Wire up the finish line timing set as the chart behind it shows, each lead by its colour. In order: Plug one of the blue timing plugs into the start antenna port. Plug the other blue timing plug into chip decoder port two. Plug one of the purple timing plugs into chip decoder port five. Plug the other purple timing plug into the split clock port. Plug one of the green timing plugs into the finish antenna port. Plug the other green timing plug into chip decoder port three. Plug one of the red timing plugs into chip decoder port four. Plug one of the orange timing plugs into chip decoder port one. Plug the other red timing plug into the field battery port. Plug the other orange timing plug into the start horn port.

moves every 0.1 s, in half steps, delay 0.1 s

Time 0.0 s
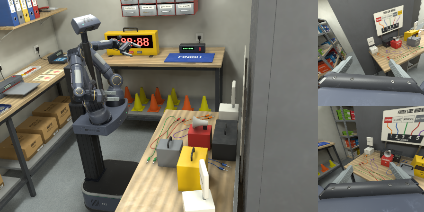C526 R419693697593523527529493405110e353637746 L441674866582521447443533425110e348650835

hold
R500494500 L500494500
R500482500e500482500 L500482500e500482500
R500466500e501464497 L502466499e500464500
R502452499e500454500 L502452499e500454500
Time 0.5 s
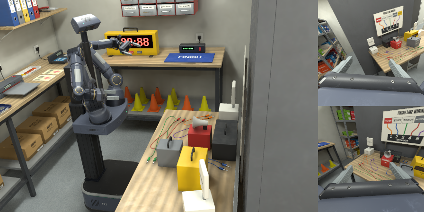C526 R419689697593523527529493405110e353634746 L441670866582521447443533425110e348646835

R502446499e498458508 L502446499e499456498
R502448499e499458505 L500446500e499456498
R501456502e500458500 L500456500e500458500
R500460500e500458500 L500460500e500458500
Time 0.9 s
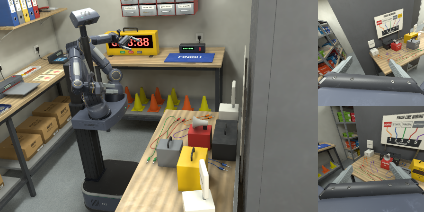C526 R419679697593523527529493405110e352625747 L441660866582521447443533425110e348637834

R500462500e501458497 L502462499e501458502
R502472499e503456489 L502470499e499458503
R502486499e502472492 Le499474503
hold
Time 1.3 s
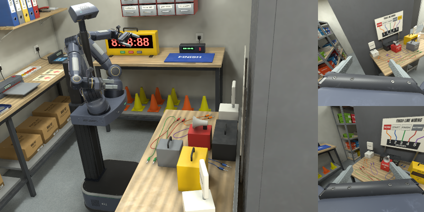C526 R419673697593523527529493405110e353617746 L441654866582521447443533425110e348629835

R500500500
hold
hold
B501499501
B507496505
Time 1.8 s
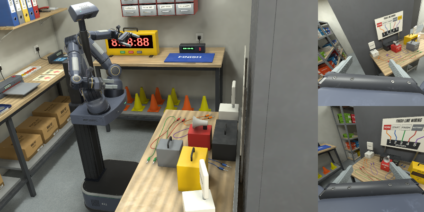C526 R419673697593523527529493405110e353617746 L441654866582521447443533425110e348629835

B518490513
L505500497 B531483522
B541478529
B549474535
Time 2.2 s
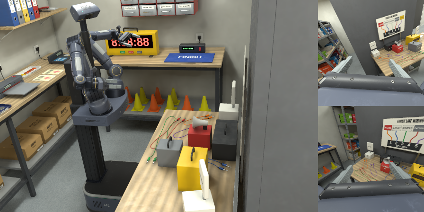C526 R430673693592523531534493406110e365617736 L445654863585520451447533422110e355629825

B553472538
B556470539
B556470539
B550474535
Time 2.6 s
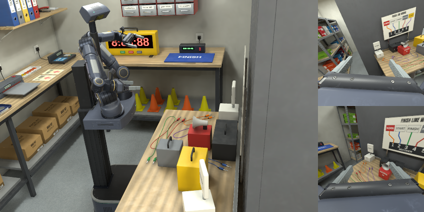C526 R460673683588523541544493410110e390617719 L455654853590521460456533417110e370629806

B544477532
B534482525
B522488516
hold
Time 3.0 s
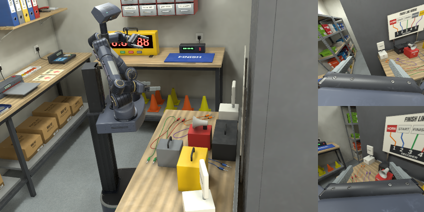C526 R483673678584524549551494414110e407617709 L465654847592521468463533414110e381629795

hold
hold
hold
hold
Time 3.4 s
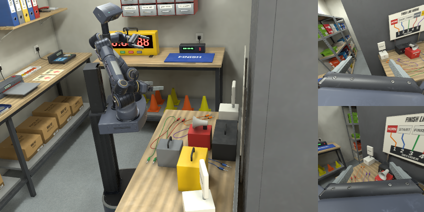C526 R483673678584523549552493415110e408617709 L464654848593521469463533413110e382629794

hold
R504500495
R511500487496502500500
R522500474492506498500
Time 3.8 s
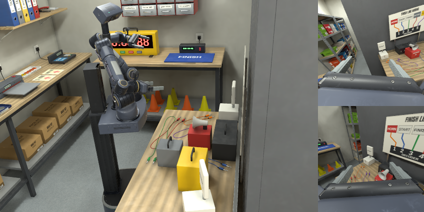C526 R484673677584523549552493415110e408617708 L464654847593521469463533413110e382629794

R533502458487510498500
R543502443485512497500
R555502431480516498500
R568500417477520497500
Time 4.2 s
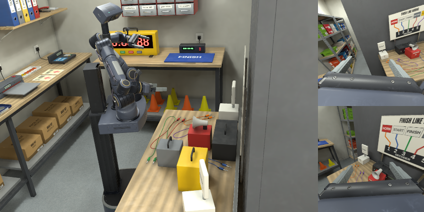C526 R491673668588526540545484412110e411616702 L464654847593521469463533413110e382629794

R579498406474522494500
R587498399474524494500
R597496388473526493500
R602496385474528494500
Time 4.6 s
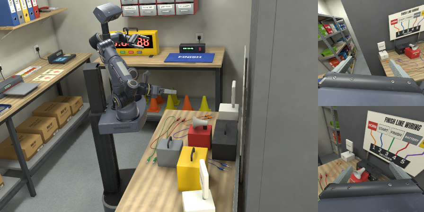C526 R508673648593529521531466411110e417616689 L464654847593521468463533413110e382629794

R609496384475532496500
R613498384476536495500
R611502388480536498500
R605510393486538499500
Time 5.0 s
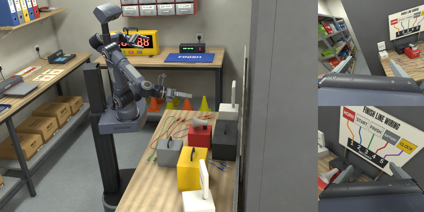C526 R531673624596528495510451414110e428619673 L464654847593521468463533413110e382629794

R601518400492538502500e557536423
R592532412500538507500e554544422
R581546421506538510500e556550428
R574560441512536516500e561554434
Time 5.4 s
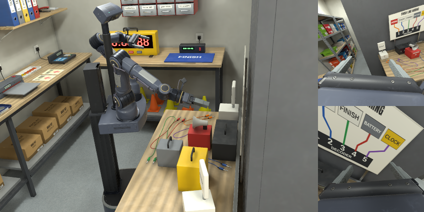C526 R552679603590531470490447416110e441628657 L464654847593521468463533413110e382629794

R562574455519532521500e560558440
R553586472526528524500
R542594489529522527500
R534598510533516529500
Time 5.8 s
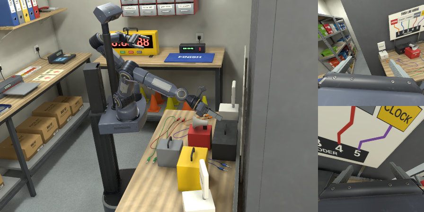C526 R565695595576549458479458412110e453641645 L465654847593521469463533413110e382629794

R525604527539512531500
R517598541538506529500
R509590552539502528500
R505578557537498525500
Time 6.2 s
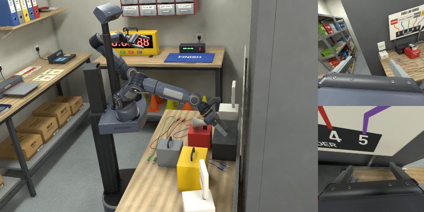C526 R570717601560574470479478405110e463655639 L465654847593521469463533413110e382629794

R503568561536494523500
R499556558533492520500
R496546553528492516500
R496534544523494512500
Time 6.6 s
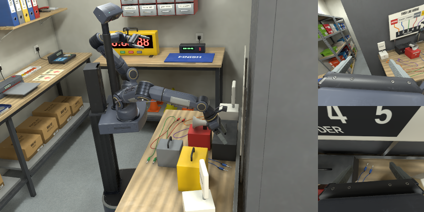C526 R570731613547588493485500401110e469665636 L465654847593521469463533413110e382629794

R496524537519496510500
R496514525513496506500
R498506513506498503500
R499500505
